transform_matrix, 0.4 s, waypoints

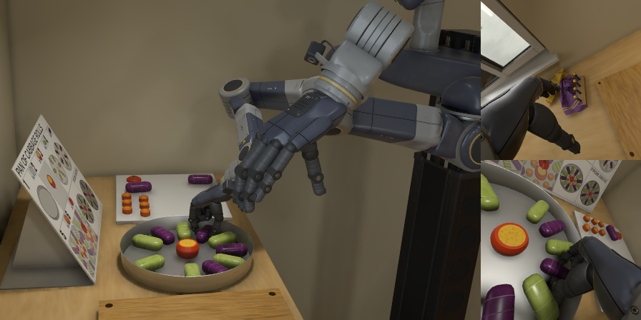R 434 -232 22, 0 0 -100, 72 -70 0, 11, tips 16 29 124, 16 66 125, 6 45 63, -10 43 56, -22 42 51. L 580 380 387, 0 0 -100, -100 0 0, 96, tips 15 12 123, 21 -106 124, 4 -106 125, -13 -107 122, -28 -104 102. Base. Camera 946 1009 675, -41 -85 -32, -91 42 5
right matrix: 0.696 0.718 -0.001 0.434 0.718 -0.696 -0.001 -0.232 -0.001 0.000 -1.000 0.022; gripper: 0.011; thumb: 0.016 0.029 0.124; index: 0.016 0.066 0.125; middle: 0.006 0.045 0.063; ring: -0.010 0.043 0.056; little: -0.022 0.042 0.051
left matrix: 0.000 -1.000 -0.002 0.580 -1.000 0.000 0.001 0.380 -0.001 0.002 -1.000 0.387; gripper: 0.096; thumb: 0.015 0.012 0.123; index: 0.021 -0.106 0.124; middle: 0.004 -0.106 0.125; ring: -0.013 -0.107 0.122; little: -0.028 -0.104 0.102
base: 0.000 0.000 0.000

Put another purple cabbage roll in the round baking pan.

right matrix: 0.697 0.717 -0.001 0.434 0.717 -0.697 -0.001 -0.232 -0.001 0.000 -1.000 0.028; gripper: 0.018; thumb: 0.016 0.024 0.125; index: 0.016 0.071 0.125; ring: -0.010 0.042 0.056; little: -0.021 0.042 0.051
left matrix: 0.000 -1.000 -0.002 0.580 -1.000 0.000 0.001 0.379 -0.001 0.002 -1.000 0.387
